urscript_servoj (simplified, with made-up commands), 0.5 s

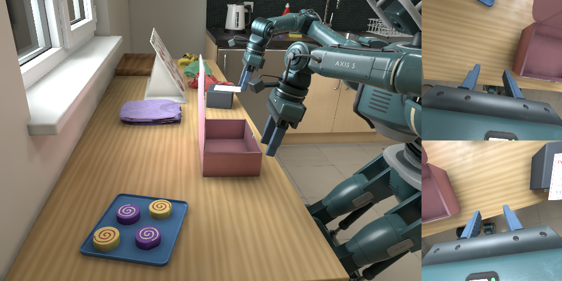R joints 130 59 -120 112 -81 79 -131, 457 -276 152, 25 0 -97, -1 -100 0, 50. L joints 125 50 -114 112 100 -78 58, 460 216 152, 24 -1 -97, 0 -100 1, 50. Torso joints 258. Base. Camera 633 894 488, -5 -90 -43, -100 4 4
right: servoj([2.2615, 1.0270, -2.0858, 1.9560, -1.4105, 1.3724, -2.2782])
right: rq_move(140)
left: servoj([2.1803, 0.8802, -1.9884, 1.9563, 1.7427, -1.3563, 1.0166])
left: rq_move(138)
set_torso([0.258])
set_base([0.000, 0.000, 0.0000])

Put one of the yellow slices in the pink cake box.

right: servoj([2.2634, 1.0271, -2.0844, 1.9584, -1.4096, 1.3743, -2.2758])
left: servoj([2.1813, 0.8819, -1.9886, 1.9586, 1.7422, -1.3563, 1.0172])
set_base([0.051, -0.004, -0.1992])
